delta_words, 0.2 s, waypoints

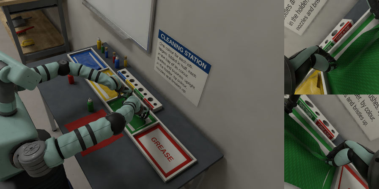R 75 1035 904, -1 100 0, 81 0 58, 2, tips 13 30 105, 18 44 106, 4 46 105. L -24 1034 1051, 0 100 -1, -81 0 -58, 0, tips 11 -34 104, 18 -44 106, 3 -48 105. Base. Camera 1066, 5 68 73, 100 -7 0

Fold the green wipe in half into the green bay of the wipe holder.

R right 9 down 4 away 6 tipright 1 close 2t500503499i500498499m500499499 L right 9 down 4 away 7 tipaway 0t502499500i500503498m500500500 B500499500
